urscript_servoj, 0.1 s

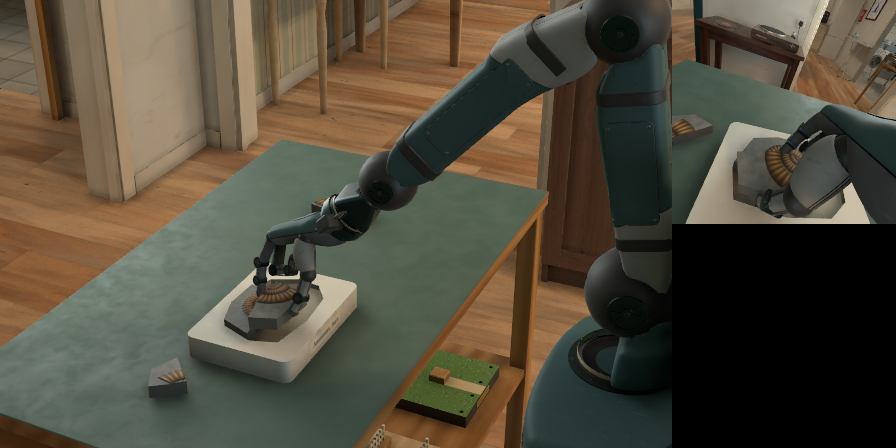R joints -5 1 136 -1 33, 517 68 79, 17 34 -93, 93 -36 4, 32, tips 15 14 124, 15 77 125, 6 45 63. Torso joints 472. Base. Camera -98 1212 882, 37 -80 -47, -91 -41 -2
servoj([-0.0796, 0.0149, 2.3724, -0.0176, 0.5696])
rq_move(170)
set_thumb([0.015, 0.014, 0.124])
set_index([0.015, 0.077, 0.125])
set_middle([0.006, 0.045, 0.063])
set_torso([0.472])
set_base([0.000, 0.000, 0.0000])

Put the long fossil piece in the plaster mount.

servoj([-0.0839, 0.0147, 2.3717, -0.0102, 0.5663])
rq_move(210)
set_thumb([0.016, 0.024, 0.123])
set_index([0.016, 0.066, 0.124])
